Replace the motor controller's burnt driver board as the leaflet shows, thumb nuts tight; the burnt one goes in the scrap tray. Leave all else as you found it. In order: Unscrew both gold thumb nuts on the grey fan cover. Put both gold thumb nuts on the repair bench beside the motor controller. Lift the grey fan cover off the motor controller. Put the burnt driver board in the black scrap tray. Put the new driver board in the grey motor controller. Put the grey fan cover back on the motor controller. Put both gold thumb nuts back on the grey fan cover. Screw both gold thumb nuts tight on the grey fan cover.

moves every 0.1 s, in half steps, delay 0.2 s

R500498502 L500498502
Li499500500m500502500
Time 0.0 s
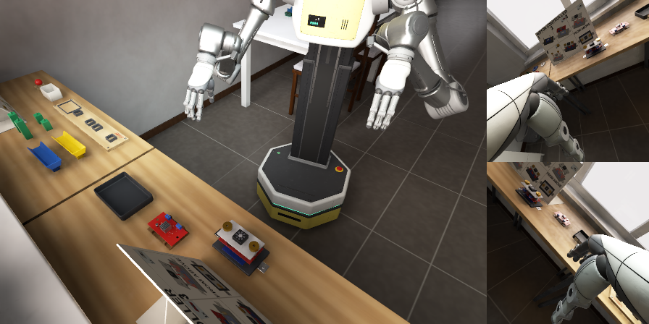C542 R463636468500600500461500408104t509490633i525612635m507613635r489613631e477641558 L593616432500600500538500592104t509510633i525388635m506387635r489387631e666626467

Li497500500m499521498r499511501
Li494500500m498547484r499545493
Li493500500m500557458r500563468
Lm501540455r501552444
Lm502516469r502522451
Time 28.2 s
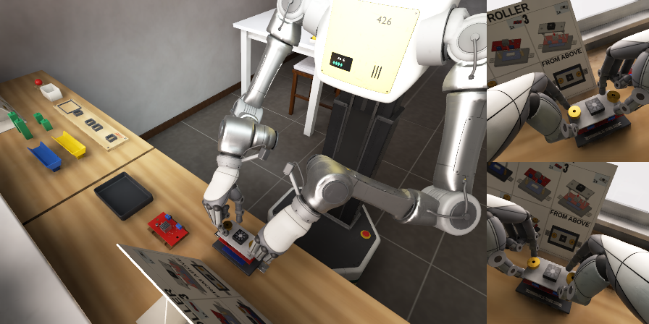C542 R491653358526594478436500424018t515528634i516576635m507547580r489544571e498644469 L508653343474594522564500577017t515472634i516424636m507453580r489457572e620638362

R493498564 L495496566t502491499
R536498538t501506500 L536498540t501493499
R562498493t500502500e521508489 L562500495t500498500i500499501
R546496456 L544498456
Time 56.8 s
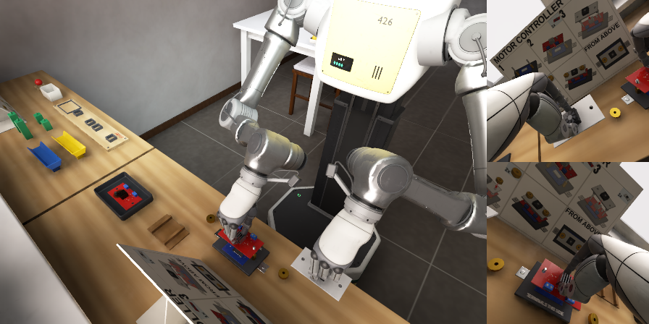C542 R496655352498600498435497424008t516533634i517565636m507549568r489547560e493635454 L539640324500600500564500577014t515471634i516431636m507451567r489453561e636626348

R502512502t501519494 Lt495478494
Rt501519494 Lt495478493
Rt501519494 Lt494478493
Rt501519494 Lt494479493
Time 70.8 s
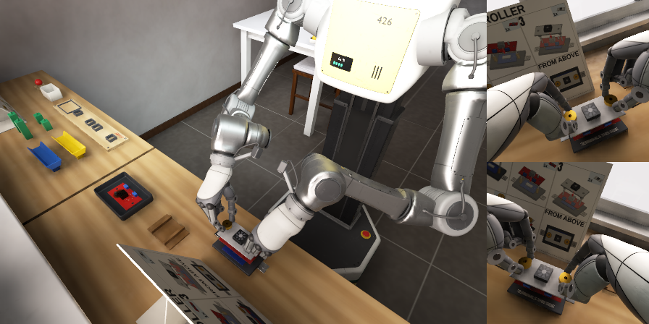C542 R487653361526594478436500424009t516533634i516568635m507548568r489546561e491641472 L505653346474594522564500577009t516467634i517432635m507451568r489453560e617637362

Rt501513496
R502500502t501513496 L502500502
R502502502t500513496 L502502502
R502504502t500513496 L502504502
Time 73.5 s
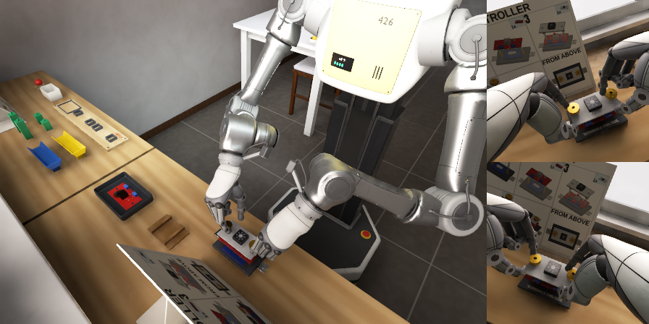C542 R491653362526594478436500423020t515528634i518581637m507548577r490543571e494643474 L509653347473594522564500577021t515473634i515418636m507453579r489457571e620639364

R517496445i500498500m500500502e501484448 L517498445i500502499
R552498469 L552498467i499500500
R565496509t501508500 L566498505t501493499
R534498542t502508500 L534500542t501493499e527514513
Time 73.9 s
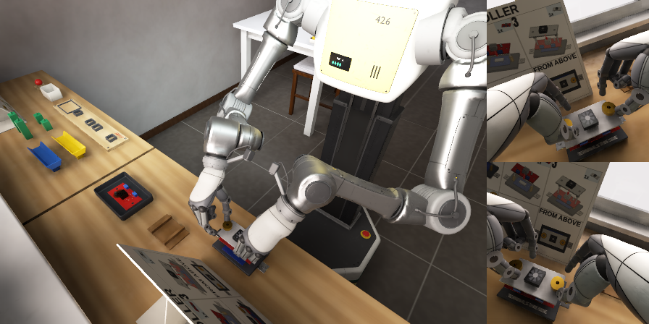C542 R484653358527594479436501423024t513520635i517573635m507547580r490543571e490640471 L501653344474594523565499576023t514480635i517427635m507453580r489457571e615636361

R485498557t500502500 L483498559t500498500
R448500535 L446498535
R434502495 L436500497
R468498462i499492498 L468498462i502508499
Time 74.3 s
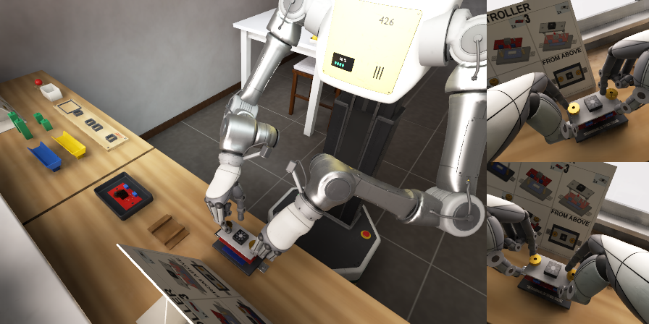C542 R492653362526594478436499423019t515528634i518580637m507547581r490543571e493643474 L509653347473594522564500577020t515472634i515419636m507453580r489457571e621639363

R519496445i500498499 L519496445i501502500
R554498467i500501500 L554498467
R567498509 L566498503
R534500542t502508499 L534500540t501494499i499500500
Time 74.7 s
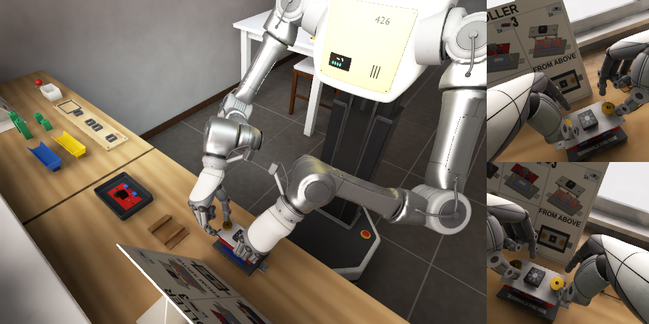C542 R483653359527594478436501424024t513520635i516573635m507547581r490543571e490640471 L501653344474594523565499576023t514479635i517426635m507453580r489457571e615636361

R485498559t500502500 L483498559t500499500
R448498535e468490530 L446498537
R436502493t500499500i499493499 L438500497i502507499e445482487
R466498460i499491499 L468498462i502508499
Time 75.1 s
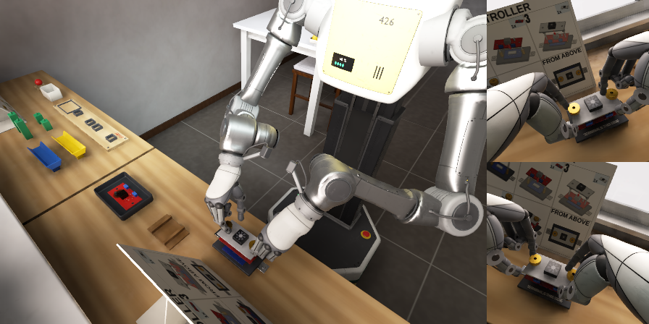C542 R492653362526594478436499423020t515528634i518581636m507547581r490543571e494643474 L509653347473594522564500577020t515473634i515419636m507453580r489457571e620639364

R519496445i500498500 L519496445i500502500
R554496469 L554496467
R567496509t501508499 L566498503t501493499i499499500
R534500542t502508499 L534500542t501494499
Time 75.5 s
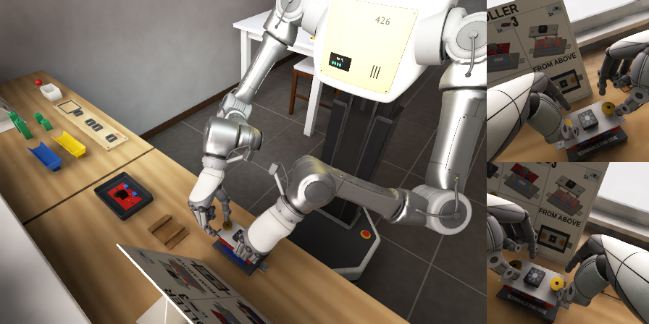C542 R483653358527594478436501423025t513520635i516574635m507547581r490543571e490640471 L501653344474594523565499576023t514479635i517427635m507453580r489457571e615636361

R483500557t500502500 L481498559t500498500
R448500535 L446498537t500500501
R434502495t500499500 L436500495t500501500i502508499
R468498462i499492498 L470498462i502508499
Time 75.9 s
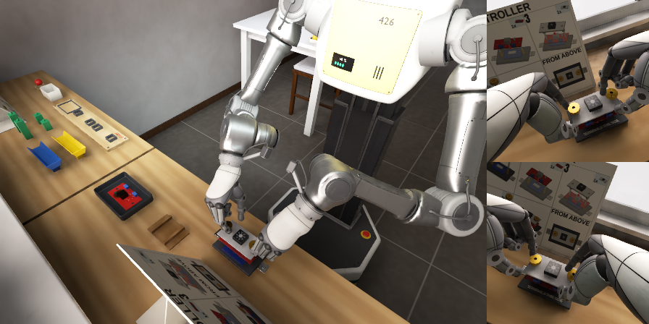C542 R492653362526594478436499423019t515528634i518580637m507547581r490543571e493643474 L509653347473594522564500577020t515472634i515419636m507453580r489457571e620639364

R519496445i499498499 L519496445i500502500e519480471
R554496467 L554498467
R567496509i500501501 L564498503t501493499i499499500
R534498542t501508500 L532500542t501493499
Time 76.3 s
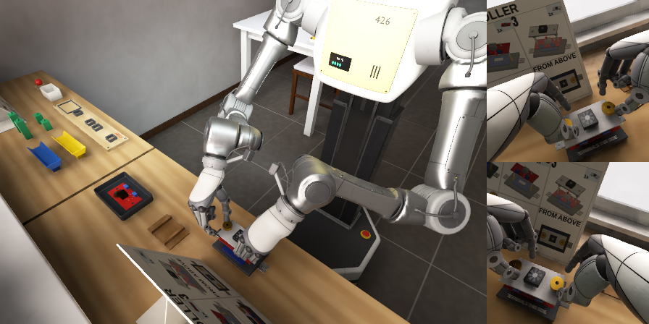C542 R483654358527594478436501424024t513520635i516573635m507547581r490543571e490640471 L501654344474594523565499576023t514479635i517427635m507453580r489457571e615636361

R483500559t500502500e485506549 L483498559t500498500
R448500535 L448496537
R436502493t500499500 L438498495t500501500i502508499
R468498460i500492498 L468498462i502508499
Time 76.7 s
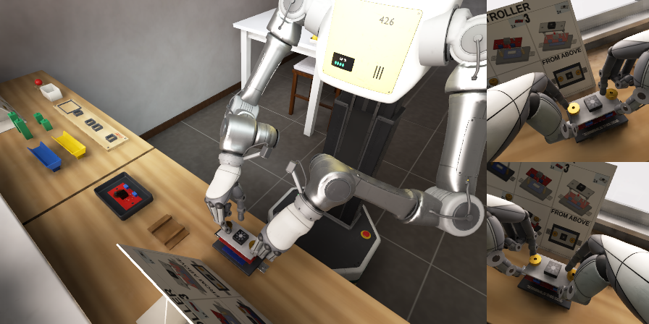C542 R491653362526594478436499423020t515528634i517580637m507547581r490543571e493643475 L509653347473594522564500577020t515472634i515419636m507453580r489457571e620639364

R519496445i500498499 L519498445i500502500
R554496469 L554498467
R567496509t502508499i500501500 L564498503
R534500542t502508499 L532498542t501494500e525512513
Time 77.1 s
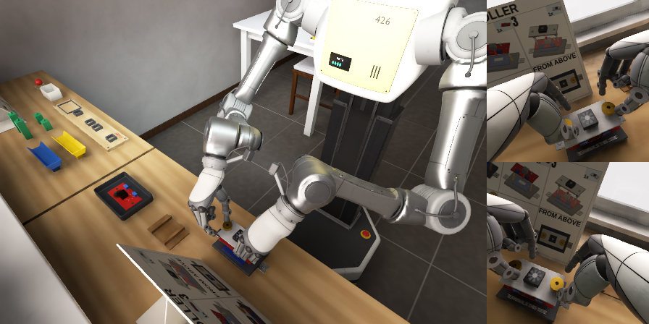C542 R483654358527594478436501424025t513520635i517573635m507547581r490543571e490640471 L501654344474594523565499576023t514479635i517427635m507453580r489457571e615636361

R485500559t501502500 L483498559t500498500
R458498548 L459498550
R466500530t500499500 L468500534
Ri499489499 Lt500501500i502510499
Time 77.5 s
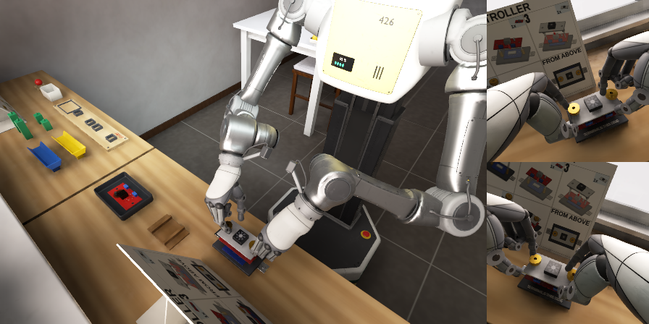C542 R492653362526594478436499423020t515528634i518580636m507547581r490543571e493643475 L509653347473594522564500577020t515472634i515419636m507453580r489457571e621639363

R504496504 Li501503499
Ri500498500
Li499499500
hold
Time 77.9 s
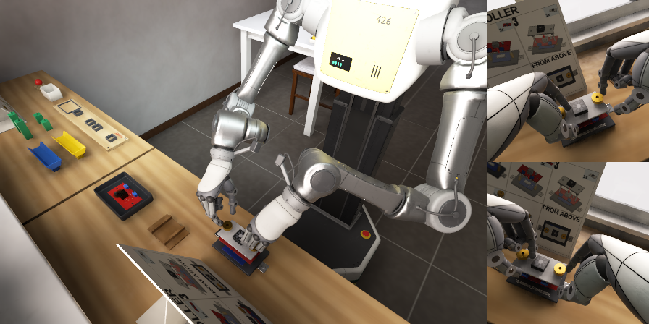C542 R487653367526594478435500424017t515527634i516575635m507547581r490543571e492643478 L504653352474594522564500577017t515473634i517427635m507453580r489457571e617639365

L500498498
L502498498
hold
hold
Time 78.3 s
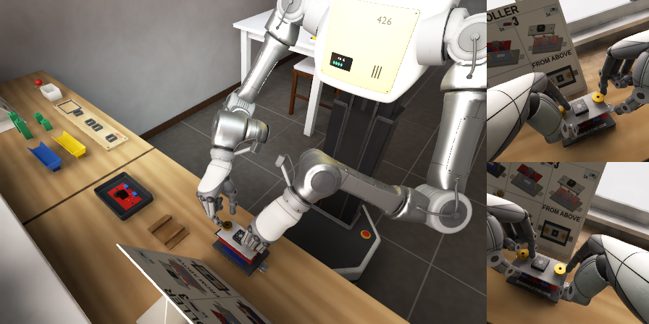C542 R487653366526594478435500424017t515527634i516574635m507547581r490543571e492643478 L504654351474594522564500577017t515473634i516426635m507453580r489457571e617639365

hold
R483498477 L483498477
R470498454 L470498454
R493500440 L495500440
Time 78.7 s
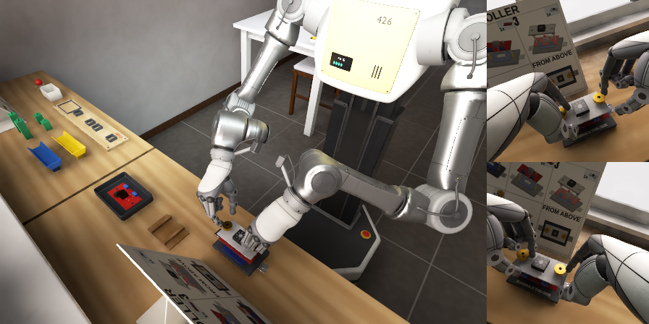C542 R486653366526594478435500424017t515527634i516574635m507547581r490543571e492643478 L504654351474594522564500577017t515473634i516426635m507453580r489457571e617639364

R536500452i500501500 L536500452
R560496491e521508485 L561498487t501493499
R554496529t502510499 L554498529t502489499
R509500556 L509498556t501496500
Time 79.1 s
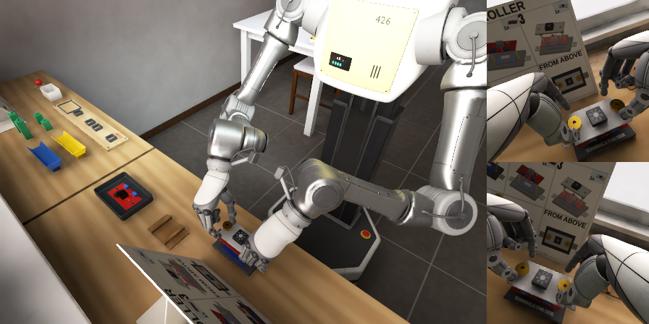C542 R487653356527594478436501423023t514521635i516574635m507547581r490543571e492640469 L505654341474594522564500577023t514479635i516426635m507453580r489457571e617636361

R463500552t500501500 L463496554t500499500e461504514
R439502513 L439498515t500501500e444488495
R445502477t500499500i499490499 L445500477i502508499
R491496450 L493498450t500501500
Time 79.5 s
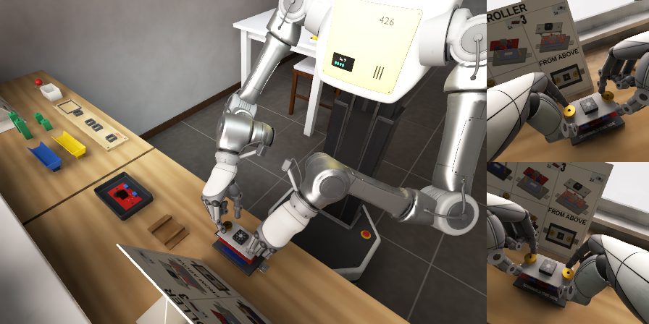C542 R488653364526594478436500423020t515528634i517581636m507547581r490543571e492643475 L506653349473594522564500577019t515472634i515420636m507453580r489457571e619639364

R540496452i500499500 L540498452i500501500
R563494489 L565498485
R555496525t502509499 L553498525t502490499
R509500554 L507500554t501496500
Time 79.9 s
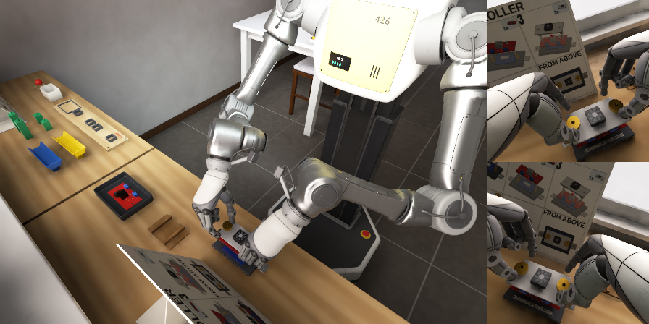C542 R487653357527594478436500423023t514521635i517574636m507547581r490543571e491640470 L505654342474594522564500577023t514479635i516426635m507453580r489457571e617636361

R463500554t500501500 L461498554t500499500
R439502515e465484512 L439498517t500501500e446490497
R445502477i499491498 L447498477i502508499
R493496450 L495498448
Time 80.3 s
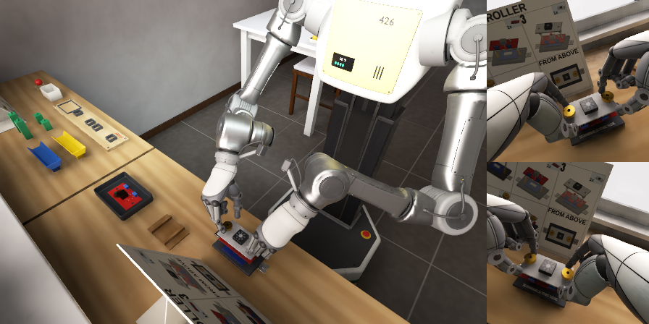C542 R488653364526594478436500423020t515527634i517581636m507547581r490543571e493643475 L505654349473594522564500577019t515472634i515420636m507453580r489457571e619639364

R542496452i500499500 L539498450i500501500
R563496489 L563498483
R555496525t502509499 L553498525t502490499
R509500554t501504500 L507500554t501496500
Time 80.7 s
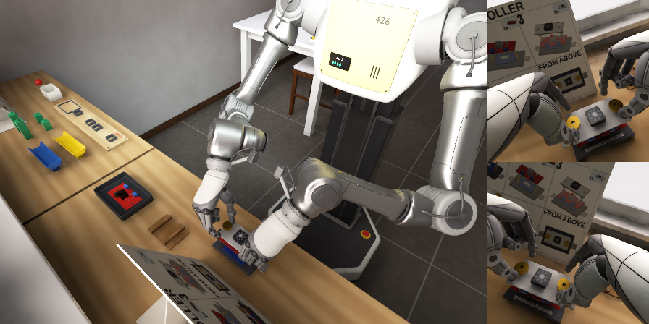C542 R487653357527594478436500423023t514521635i517574635m507547581r490543571e491640470 L505654342474594522564500577023t514478635i517426635m507453580r489457571e617636361

R463498552t500501500 L463498554t500499500
R439500515t500499500 L439498517t500501500
R445502477 L447498477e455478480
R491498450i499496499 L493498448e496476470
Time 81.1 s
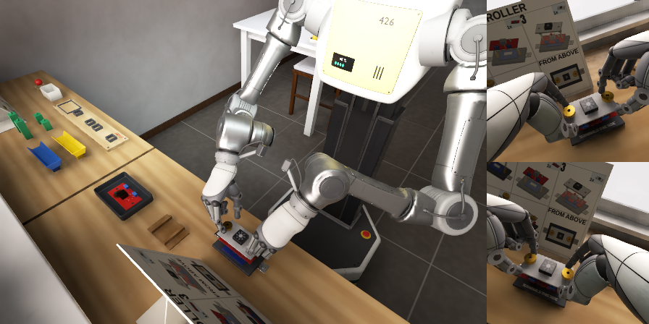C542 R488653364526594478436500423020t515528634i517581636m507547581r490543571e493643475 L505654349473594522564500577019t515472634i515420636m507453580r489457571e619639364

R539498450i500499500 L539498450e535486476
R565494489 L565498483e552504493
R556496527t502509499i500501500 L553498523t502491499
R509500554e496512544 L507500554
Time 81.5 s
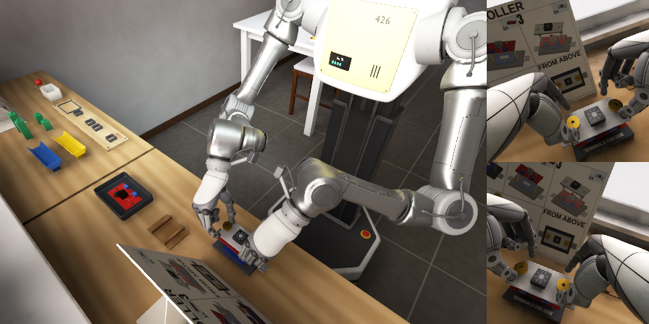C542 R487654357527594478436500423024t514521635i516574635m507547581r490543571e491640470 L505654342474594522564500577023t514478635i516426635m507453580r489457571e617636361

R463498552t500501500 L461498554t500499500
R439500515i499498500 L439498515
R447502475i499490499 L447500477t500501500i502508499
R493498448 L495498450
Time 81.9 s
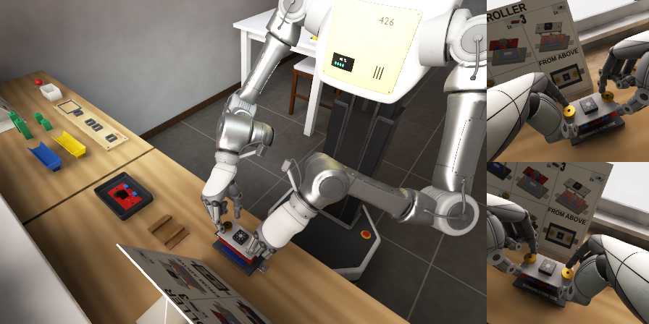C542 R488653364526594478436500423021t515527634i516581636m507547581r490543571e492643475 L505654349473594522564500577019t515472634i515421636m507453580r489457571e619639364

R540496452i500499500 L539498450i500501500
R563494489 L563496483i499500500
R555496525t502509499 L553498523t501491499e544510508
R509500554 L507498554
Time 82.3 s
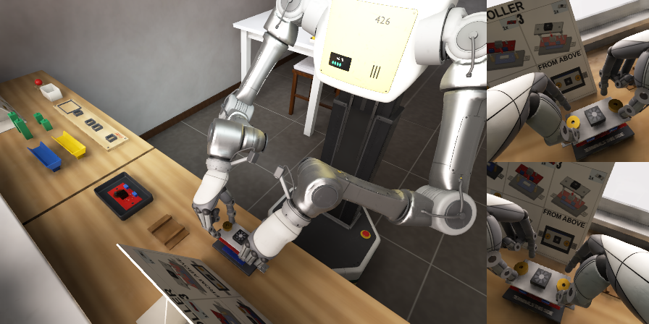C542 R485654358527594478436501423025t513519635i516573635m507547581r490543571e491640470 L503654343474594522564499577024t513480635i517426635m507453580r489457571e617637361

R463500554t500501500 L463498554t500499500
R439502515 L439498515i501502500
R447502477i499491498 L445500477i502508499
R493496450i500496499 L493498448
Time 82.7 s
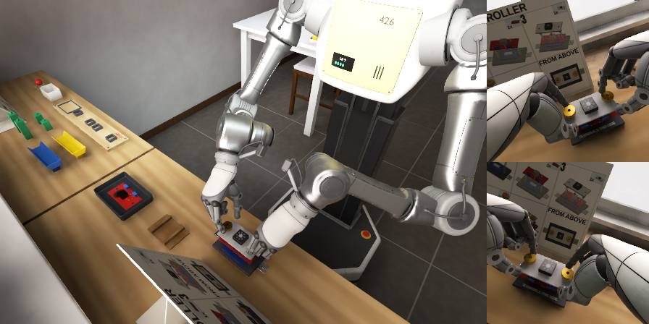C542 R488654364526594478436500423020t515528634i516581637m507547581r490543571e493643475 L506654349473594522564500577020t515472634i515420636m507453580r489457571e619639364

R539496450i500499500e511492451 L539498450i500501500
R563494487 L563498483
R555496525t502509499 L553498523t502491499
R509500554 L507498554t501497500
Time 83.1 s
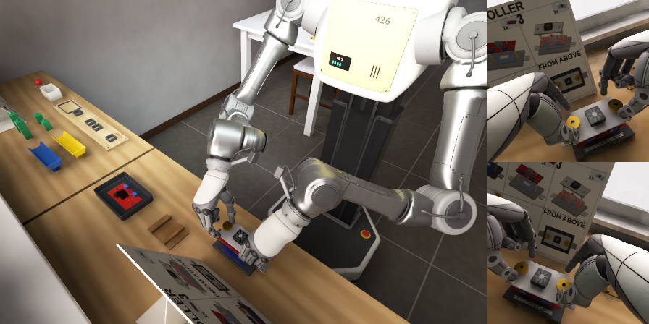C542 R487654357527594478436500423023t514521635i516574635m507547581r490543571e491640470 L505654342474594522564500577022t514478635i517426635m507453580r489457571e617636361

R467500558t500501500 L465498558e465506514
R460500540t500499500 L458498540t500501500
R477502523i499490498 L477500523i502509499
Ri500491498 Li501508499
